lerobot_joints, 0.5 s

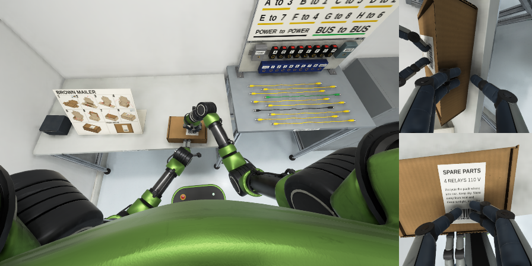R joints -20 7 92 35 -79 115, 500 0 868, 4 0 -100, -11 -99 -1, 13, tips 0 -15 145, 12 15 146, -12 14 146. L joints -39 -17 103 -7 -77 34, 420 40 815, 78 -8 -62, -61 7 -79, 18, tips 0 18 145, 12 -17 146, -12 -17 146. Torso joints 695. Base. Camera 92 -5 1678, 42 -4 -91, -8 -100 0
{"right_j1.pos": -20.5, "right_j2.pos": 7.4, "right_j3.pos": 92.4, "right_j4.pos": 35.1, "right_j5.pos": -79.4, "right_j6.pos": 115.3, "right_grip.pos": 10, "right_thumb_x.pos": 0.0, "right_thumb_y.pos": -15.3, "right_thumb_z.pos": 144.8, "right_index_x.pos": 11.5, "right_index_y.pos": 15.4, "right_index_z.pos": 146.2, "right_middle_x.pos": -11.5, "right_middle_y.pos": 14.1, "right_middle_z.pos": 145.7, "left_j1.pos": -38.9, "left_j2.pos": -16.8, "left_j3.pos": 103.4, "left_j4.pos": -6.8, "left_j5.pos": -76.8, "left_j6.pos": 33.5, "left_grip.pos": 14, "left_thumb_x.pos": 0.0, "left_thumb_y.pos": 18.2, "left_thumb_z.pos": 145.4, "left_index_x.pos": 11.5, "left_index_y.pos": -17.1, "left_index_z.pos": 146.3, "left_middle_x.pos": -11.5, "left_middle_y.pos": -17.1, "left_middle_z.pos": 146.3, "t1.pos": 694.8, "forward.pos": 0.0, "left.pos": 0.0, "turn_left.pos": 0.0}

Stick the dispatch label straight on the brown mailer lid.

{"right_j1.pos": -22.2, "right_j2.pos": 3.6, "right_j3.pos": 99.5, "right_j4.pos": 34.1, "right_j5.pos": -81.6, "right_j6.pos": 118.9, "right_grip.pos": 16, "right_thumb_x.pos": 0.0, "right_thumb_y.pos": -19.7, "right_thumb_z.pos": 147.3, "right_index_x.pos": 11.5, "right_index_y.pos": 17.2, "right_index_z.pos": 146.9, "right_middle_x.pos": -11.5, "right_middle_y.pos": 18.6, "right_middle_z.pos": 148.1, "left_j1.pos": -38.7, "left_j2.pos": -16.7, "left_j3.pos": 103.4, "left_j4.pos": -6.8, "left_j5.pos": -76.9, "left_j6.pos": 33.4, "left_grip.pos": 15, "left_thumb_x.pos": 0.0, "left_thumb_y.pos": 18.2, "left_thumb_z.pos": 145.3, "left_index_x.pos": 11.5, "left_index_y.pos": -17.5, "left_index_z.pos": 146.4, "left_middle_x.pos": -11.5, "left_middle_y.pos": -18.8, "left_middle_z.pos": 147.7, "t1.pos": 694.4, "forward.pos": -0.1, "left.pos": 0.1, "turn_left.pos": 0.0}
